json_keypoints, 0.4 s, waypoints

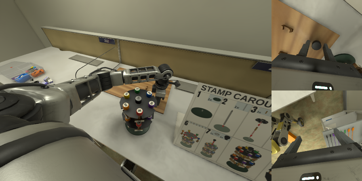R 57 -572 282, 0 0 -100, 0 -100 0, 110. L 491 115 36, 0 0 -100, -94 -35 0, 46. Base. Head 31 45. Camera 110 43 481, 61 37 -70, 52 -85 0
{"right": {"points": [57.2, -571.6, 402.1, 57.2, -506.5, 282.1, 57.2, -636.5, 282.1]}, "left": {"points": [490.7, 115.8, 155.8, 459.8, 103.9, 35.9, 521.4, 126.6, 35.7]}, "base": [0.0, 0.0, 0.000], "head": [0.549, 0.779]}

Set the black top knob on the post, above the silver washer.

{"right": {"points": [56.8, -571.9, 401.7, 56.8, -506.9, 281.7, 56.8, -636.9, 281.7]}, "left": {"points": [490.7, 116.1, 153.1, 460.1, 104.1, 33.1, 521.5, 127.0, 33.1]}, "head": [0.547, 0.779]}
